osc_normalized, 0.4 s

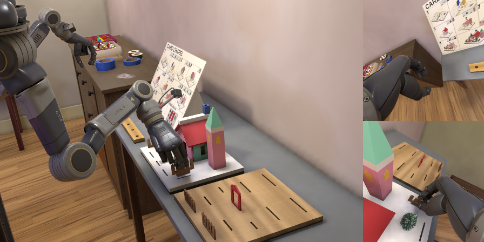R 470 -233 51, 24 -3 -97, 4 -100 4, 0, tips 15 39 124, 24 54 126, 6 54 125, -10 42 57, -22 41 53. L 333 471 223, 0 1 -100, -91 -42 0, 28, tips 15 -25 124, 24 -68 125, 6 -68 125, -10 -40 66, -21 -39 59. Base. Camera 136 -1258 635, 30 87 -39, 93 -36 -9

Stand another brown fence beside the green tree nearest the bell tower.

[-0.008, -0.002, -0.019, -0.002, -0.073, -0.044, 1.00, 0.000, 0.000, 0.000, 0.000, 0.000, 0.000, 0.000, 0.000, 0.000, 0.000, 0.000, 0.000, 0.000, 0.000, 0.000, 0.000, 0.000, 0.000, 0.000, 0.000, 0.000, 0.43, 0.000, 0.000, 0.000, 0.000, 0.000, 0.000, 0.000, 0.000, 0.000, 0.000, 0.000, 0.000, 0.000, 0.000, 0.000, 0.000, 0.000, 0.000]
